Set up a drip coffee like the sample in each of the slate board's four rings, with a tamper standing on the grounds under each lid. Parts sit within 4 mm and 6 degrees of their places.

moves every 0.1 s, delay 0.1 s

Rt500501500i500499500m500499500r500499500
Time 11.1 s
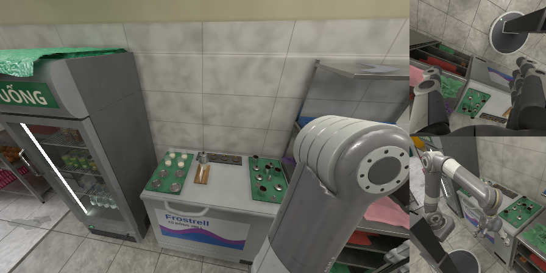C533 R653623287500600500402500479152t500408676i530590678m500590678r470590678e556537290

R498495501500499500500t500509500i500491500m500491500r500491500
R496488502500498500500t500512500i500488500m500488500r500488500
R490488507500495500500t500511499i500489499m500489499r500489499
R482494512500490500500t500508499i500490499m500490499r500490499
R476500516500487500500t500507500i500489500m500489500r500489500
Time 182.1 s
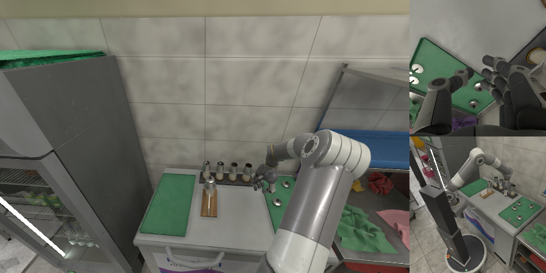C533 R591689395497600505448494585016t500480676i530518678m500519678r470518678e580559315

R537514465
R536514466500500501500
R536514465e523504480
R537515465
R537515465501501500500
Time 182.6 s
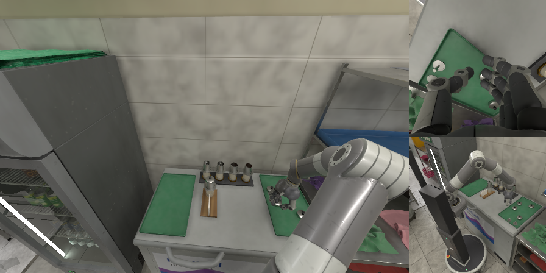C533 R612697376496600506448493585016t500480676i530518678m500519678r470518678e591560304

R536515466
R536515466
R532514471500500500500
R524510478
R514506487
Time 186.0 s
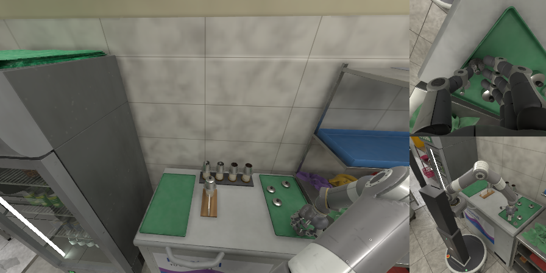C533 R636715354495600507448492585016t500479676i530519678m500519678r470519678e607570296

Rt500506500i500495500m500495500r500495500
Rt500501500i500495500m500499500r500495500
Ri500495500r500495500
R499500500i500494500r500495500
Ri500494500r500495500
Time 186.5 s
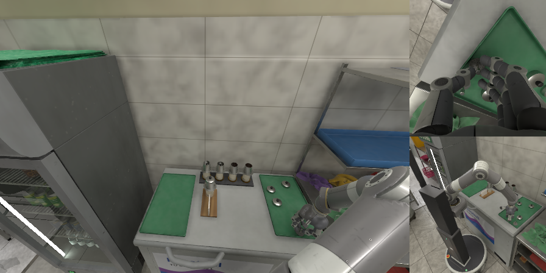C533 R636715354495600507448492585010t500483677i530512678m500516679r470511678e607570296

Rt500505498i500499499m500497499r500500499
Rt500507498i500500499m500496499r500500499
R500499500
R500498500t500506498m500495499r500499500
R500498500m500494498
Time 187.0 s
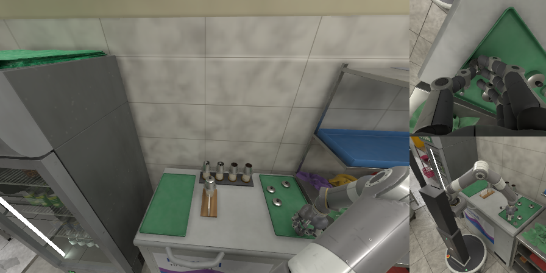C533 R636715354495600507448492585008t500486676i530509677m500517679r470509677e607570296

R500496500i500499500m500493498
R500494500
R500491500
R500488500
R500490500
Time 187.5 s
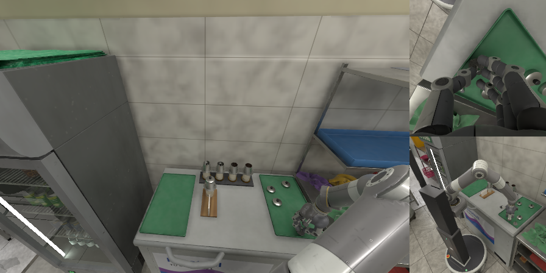C533 R636712354495600507448492585008t500486676i530508677m500517679r470508677e606568295

hold
R500499500
hold
hold
R496494505
R490489512
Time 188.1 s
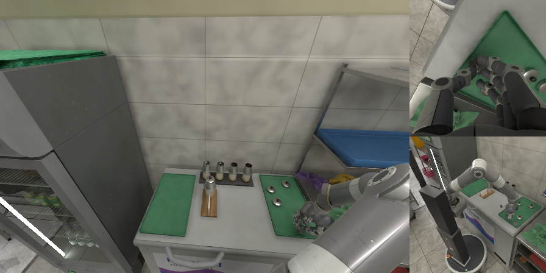C533 R636709354495600507448492585008t500486676i530508677m500517679r470508677e605566294

R482485522
R476482531
R472479537
R469479540
R469479541t500504499m500492497
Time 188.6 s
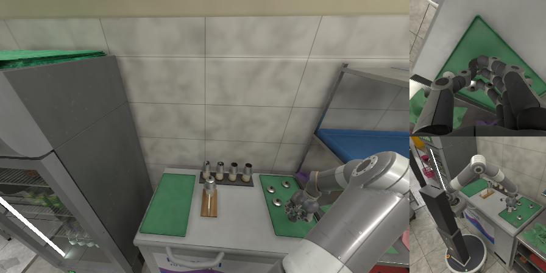C533 R625701368495600507448492585008t500486676i530508677m500517679r470508677e597562300

R469480540e485498516
R469481541
R468481541
R467481541
R467481541
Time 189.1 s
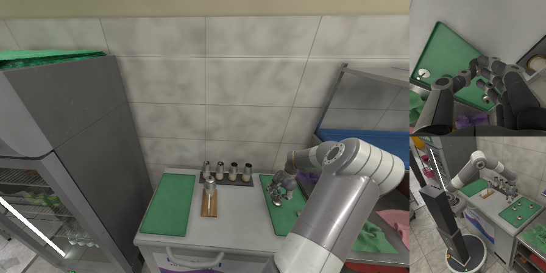C533 R607689391495600507448492585008t500486676i530508677m500516679r470508677e588561310

R468481541
R468482541
R468482541
R468483541
R468483542
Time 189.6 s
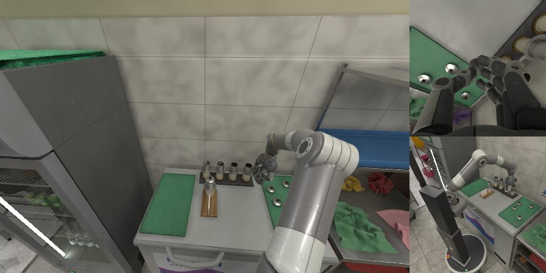C533 R589679413495600506448492585008t500486676i530508677m500516679r470508677e578564322

R468485542
R468488542
R467492542
R468497540
R472499537
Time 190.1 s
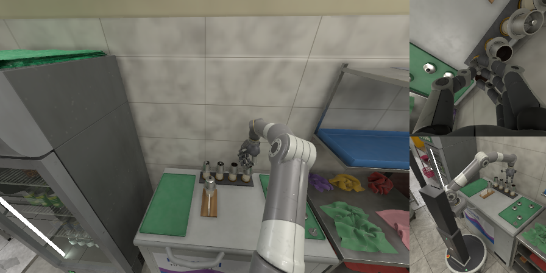C533 R571672437495600506448492585008t500486676i530508677m500516679r470508677e567576337

R479500528
R486500518
R493499509
hold
hold
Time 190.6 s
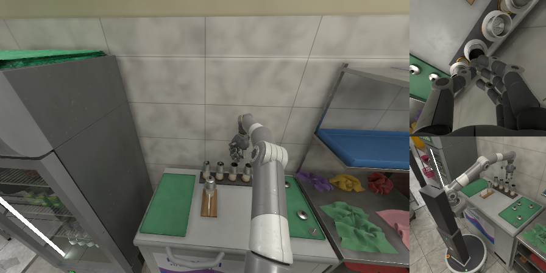C533 R560671450495600506448492585008t500486676i530508677m500516679r470508677e559589347

R501500500501500500500
hold
hold
R495503497498500499500
R489506494495500497500
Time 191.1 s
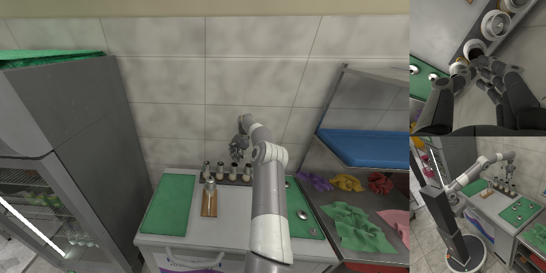C533 R560671450495600507448491585008t500486676i530508677m500516679r470508677e559588347

R489510495495500497500
R492514498
R498516499499500499500
R500515499
R499515499e505506503
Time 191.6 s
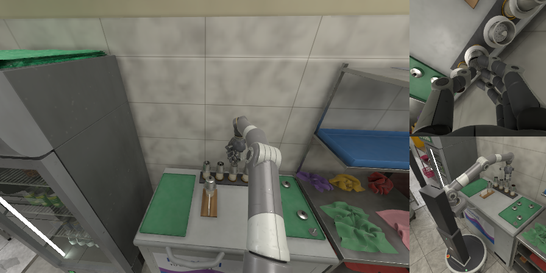C533 R556678448499600501448498586008t500486676i530508677m500516679r470508677e555591350

R500514500
R500508500
hold
hold
hold
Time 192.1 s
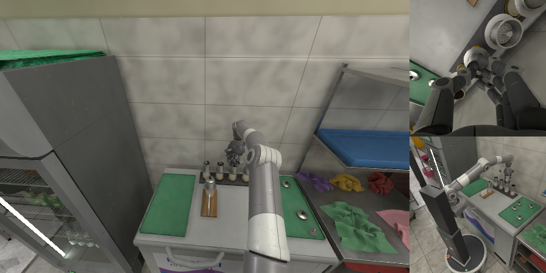C533 R556683448499600501448498586008t500486676i530508677m500516679r470507677e556593350

hold
hold
R501500500t500502499m500496499
Rt500501500m500499500
Rt500498500i500502500m500502500r500502500
Rt500497500i500503500m500503500r500503500
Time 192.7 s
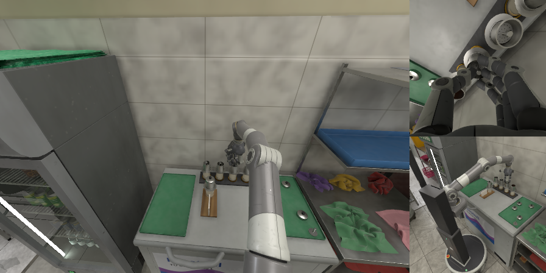C533 R556683448499600501448498586009t500485677i530508677m500517679r470507677e556593350

Rt500496500i500505500m500504500r500505500
Rt500494499i500508500m500505499r500509500
Rt500496499i500508500m500501499
Ri500506501m500500499r500506501
Rt500498500m500498500
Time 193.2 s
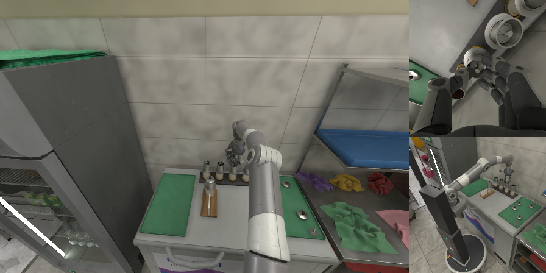C533 R556683448499600501448498586017t500480676i530516677m500521678r470516677e556593350

hold
R502495499
R504487496m500499500
R511484489
R521488479
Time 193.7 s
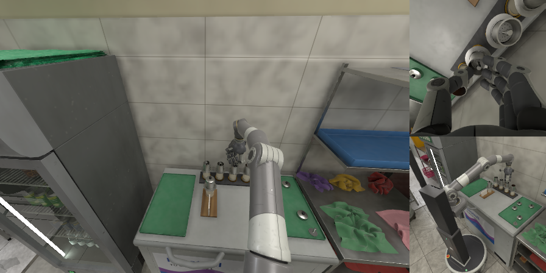C533 R558680446499600502448498585017t500479676i530518678m500519678r470518678e557591349

R530494470500500501500
R536498465t500501500
R538501462501500501500
R538504462
R539507462
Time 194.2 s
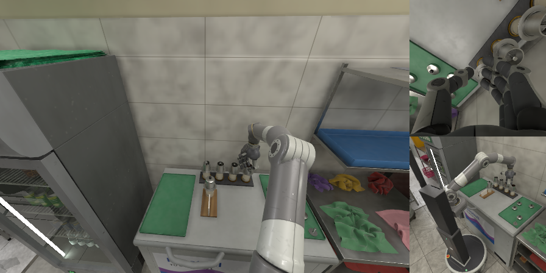C533 R576678429498600503448496585016t500480676i530518678m500519678r470518678e569575336

R539510463
R539512463500500501500
R538512463t500499500e523491476
R539512462
R538513463500500500500
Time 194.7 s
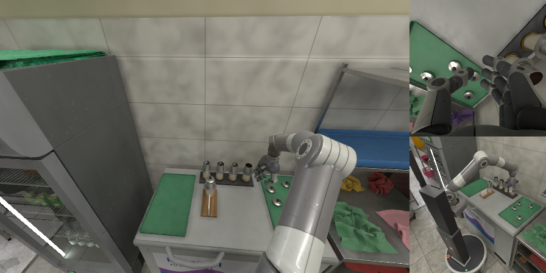C533 R598684408497600504448495585016t500480676i530518678m500519678r470518678e581567323

R538514464501500500500
R538514463
R538514463500500501500
R537514464
R537515464501500500500
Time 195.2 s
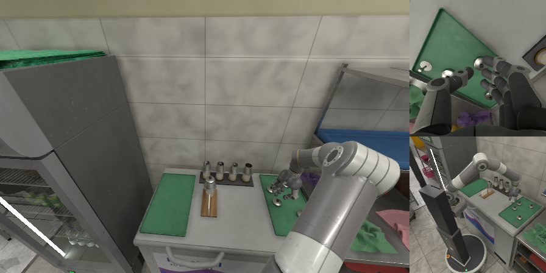C533 R620692388496600505448494585016t500479676i530518678m500519678r470518678e592565311

R537515463501500500500
R537515463
R538516464
R538516464501500500500e522511478
R537516464e523512476
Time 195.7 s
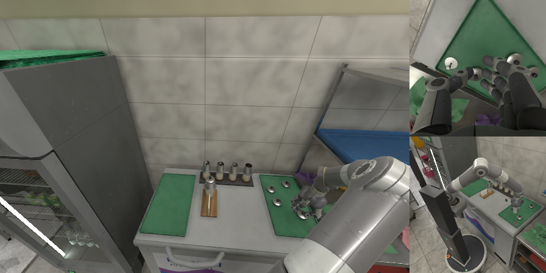C533 R641701368496600506448493585016t500479676i530518678m500519678r470518678e602567300

R532515468e518511481
R524511477e513509488
R514507486500500500500e507505493
R506502494
hold
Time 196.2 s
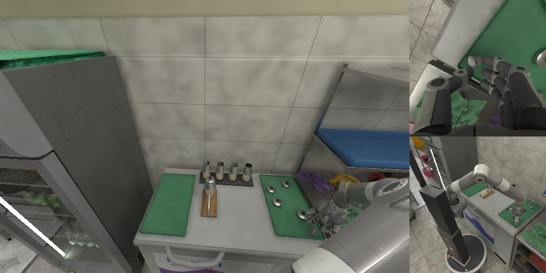C533 R654707355495600507448491585016t500479676i530518678m500519678r470518678e611573291

hold
R500500500
hold
R499504500t500494500i500507500m500506500r500507500
R499513500
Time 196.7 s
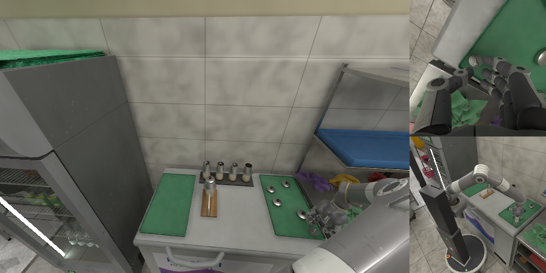C533 R654707355496600507448492585016t500479676i530518678m500519678r470518678e611573291

R499518500
R499518500i500502500
R499513500
hold
hold
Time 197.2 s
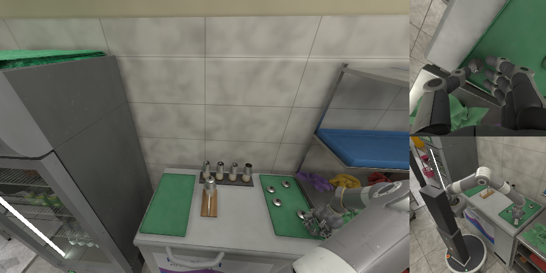C533 R654715355495600507448492585028t500473676i530524678m500524678r470525678e614577293

R500500499
hold
hold
Rt500504500i500495500m500495500r500496500
Rt500505500r500495500
Ri500495500m500495500r500495500
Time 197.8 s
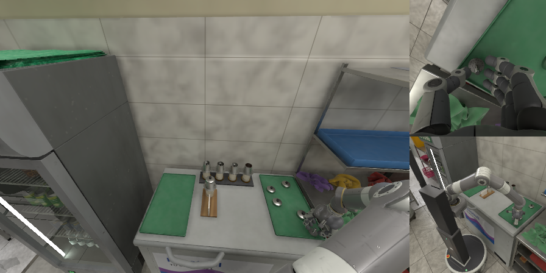C533 R654715355496600507448492585025t500475676i530523678m500523678r470523678e614577293

Rt500505500i500494500m500494500r500495500
Rt500505500i500495500m500494500r500495500
Ri500494500m500494500r500495500
Rt500504500i500494500m500494500r500495500
Rt500504500i500494500m500494500r500495500
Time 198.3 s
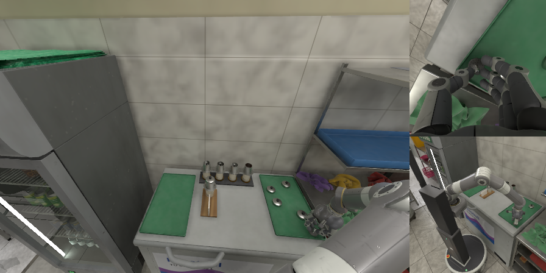C533 R654715355496600507448492585010t500481676i530515678m500515678r470516678e614577293

Rt500499500i500494500m500499500r500495500
Rt500499500i500495500m500500499r500495500
Rr500495500
Rt500504499i500499499m500496499r500500499
Rt500507498i500499499m500494499r500499499
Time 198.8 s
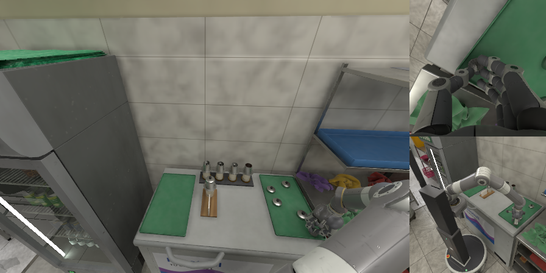C533 R654715355496600507448492585010t500481676i530508678m500514678r470509678e614577293

R500499500
Rm500494498
R500498500
R500497500
R500495500
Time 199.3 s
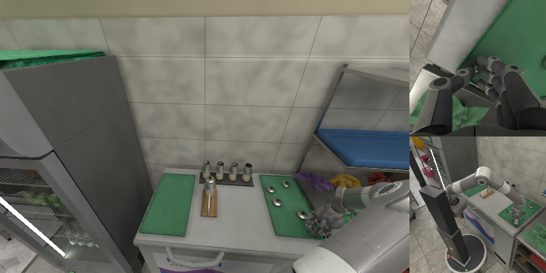C533 R654715355496600507448492585008t500483676i530507678m500514679r470509677e614577293

R500493500
R500489500
R499488500
R499492500
hold
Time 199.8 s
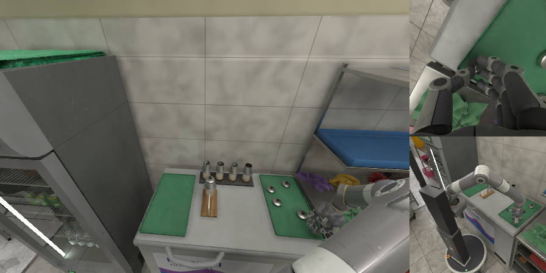C533 R654710355496600507448492585008t500483676i530507678m500514679r470509677e612574292

hold
hold
R497495505
R492489511
R484485522
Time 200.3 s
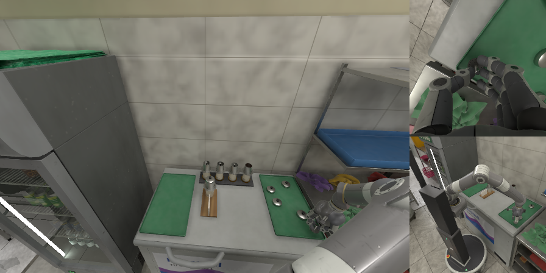C533 R653708356496600507448492585008t500483676i530507678m500514679r470509677e611574293

R478483530
R474481536t500504499i500499499m500492497
R472481539
R471481540
R471481541
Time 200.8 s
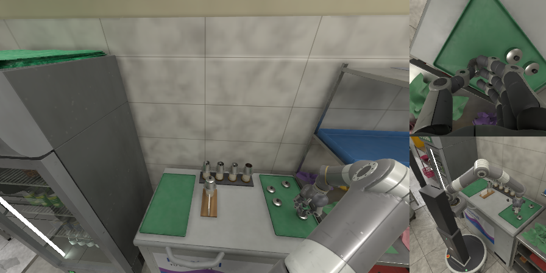C533 R640698374496600507448492585007t500483676i530506677m500513679r470509677e604569301

R471481541
R470482540
R470482541
R470482541
R470483541e488506519
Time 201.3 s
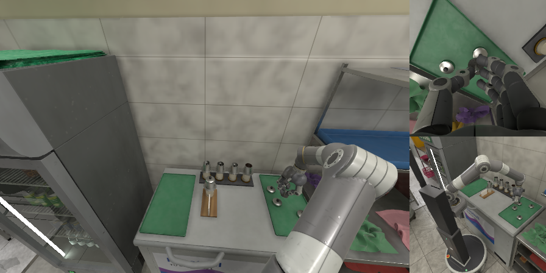C533 R623688397496600507448492585007t500483676i530506677m500513679r470509677e594568313

R471483541
R471483541
R470484541
R470485541
R471485541
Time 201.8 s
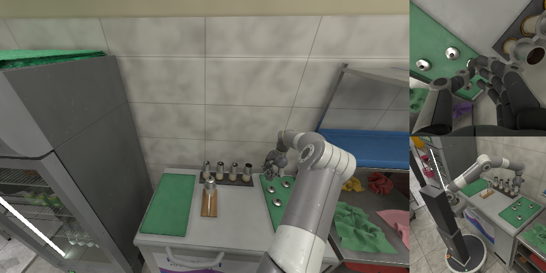C533 R606678420496600507448492585007t500483676i530506677m500513679r470509677e586573325

R470485542
R470487541
R472491539501500500500
R475496535
R481499527
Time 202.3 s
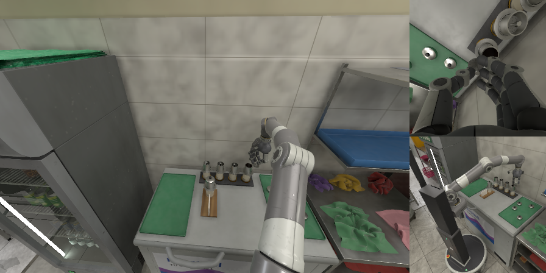C533 R590672442495600507448492585007t500483676i530506677m500513679r470509677e575585340

R487500518
R494499509
hold
hold
hold
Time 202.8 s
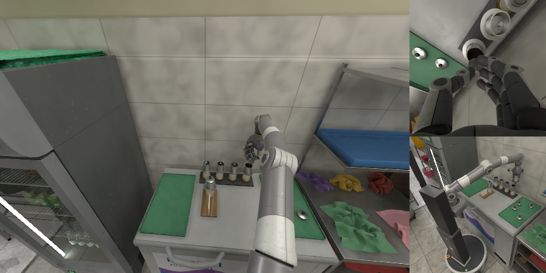C533 R585672449495600507448491585007t500483676i530506677m500513679r470509677e569595347

R493503496499500500500
R488507493498500499500
R489510494
R494512497499500499500
R499515498
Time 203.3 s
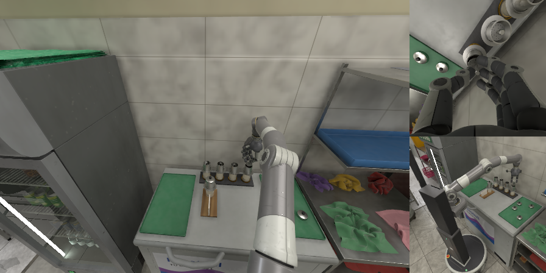C533 R581675446497600505448494585007t500483676i530506677m500513679r470509677e568592346

R500516500
R500514500
R500512500
R500508500
hold
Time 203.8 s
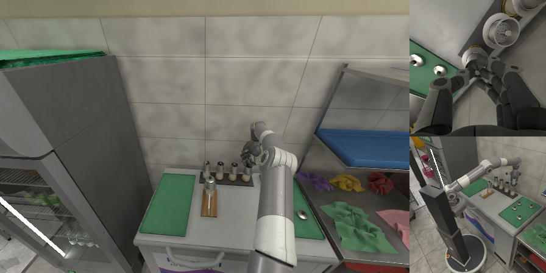C533 R581683446497600505448494585007t500483676i530506677m500513679r470509677e568594347

hold
hold
Rt500502499m500496498
Rt500500501m500499500
Rt500498500i500502500m500502500r500502500
Rt500497500i500503500m500503500r500503500
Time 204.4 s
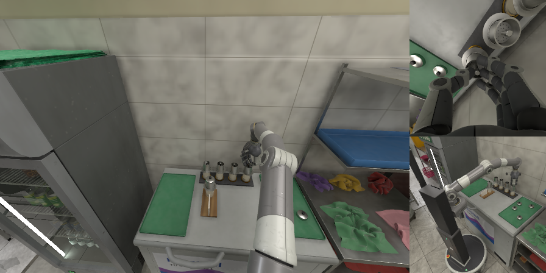C533 R581683446497600505448494585009t500482677i530506677m500514679r470509677e568594347

Rt500496499i500505500m500504499r500505500
Rt500496500i500505500m500504500r500505500
Rt500497500i500504500m500504500r500504500
hold
R502496499t500498500
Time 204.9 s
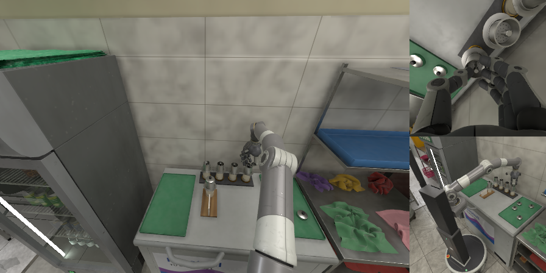C533 R581683446497600505448494585016t500479676i530512677m500518679r470514677e568594347

R504489497m500502500r500501500
R511486493
R521489487t500502500i500504501r500502501
R531497482501500501500i500505501m500499500r500502501
R537505478i500505501r500502501e526489482
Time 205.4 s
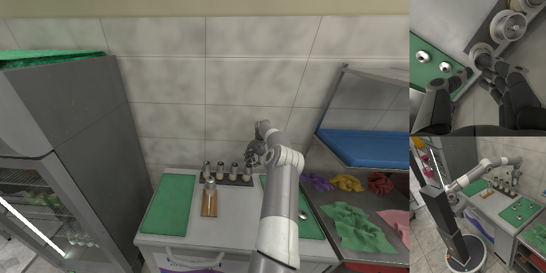C533 R588678442497600505448494585019t500478676i530514677m500520679r470516678e571590344

R538514477r500502500
R536524479501500501500
R532532481
R530536482m500499499
R529537483
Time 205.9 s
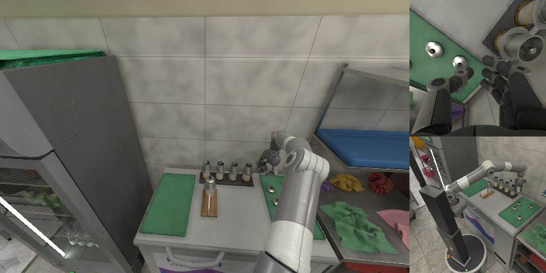C533 R607690431495600507448492585017t500479676i530518678m500519679r470518678e584588337

R528538483501500500500
R524532486
R518524489
R510514494
hold
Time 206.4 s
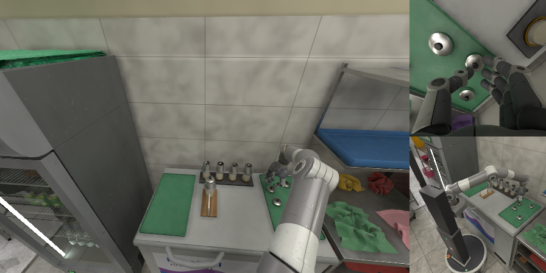C533 R620708423495600508448491585016t500479676i530518678m500518678r470518678e593596334

R500500500
hold
hold
hold
R500508500t500496500i500505500m500505500r500504500
R501517500t500494500i500507500m500506500r500506500
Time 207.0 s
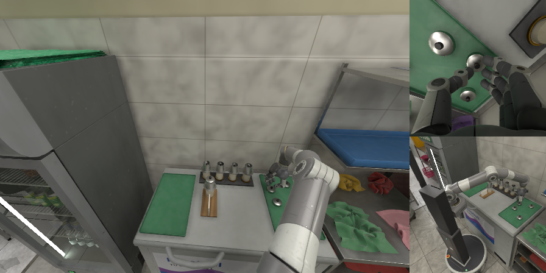C533 R621708423495600508448491585016t500479676i530518678m500518678r470518678e594596334

R500520500
R500516501
R499509500
hold
hold
